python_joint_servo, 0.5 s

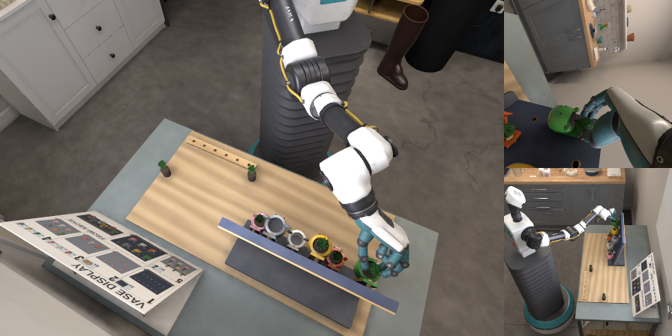R joints 61 -4 50 19 -58 -73, 774 -148 288, 59 -23 -77, 47 88 9, 21, tips 14 26 125, 24 60 125, 6 64 125, -10 43 56, -22 42 51. Torso joints 443. Base. Camera 843 -423 914, -49 11 -86, 23 97 -1
arm.servo_j([1.063, -0.073, 0.870, 0.324, -1.021, -1.277])
arm.gripper.move(0.021)
arm.move_thumb(0.014, 0.026, 0.125)
arm.move_index(0.024, 0.060, 0.125)
arm.move_middle(0.006, 0.064, 0.125)
arm.move_ring(-0.010, 0.043, 0.056)
arm.move_little(-0.022, 0.042, 0.051)
torso.move(0.443)
base.move(0.000, 0.000, 0.000)

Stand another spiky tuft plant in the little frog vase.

arm.servo_j([1.061, -0.072, 0.867, 0.326, -1.017, -1.279])
arm.gripper.move(0.031)
arm.move_thumb(0.014, 0.021, 0.125)
arm.move_index(0.024, 0.065, 0.125)
arm.move_middle(0.006, 0.070, 0.126)
arm.move_little(-0.021, 0.042, 0.051)
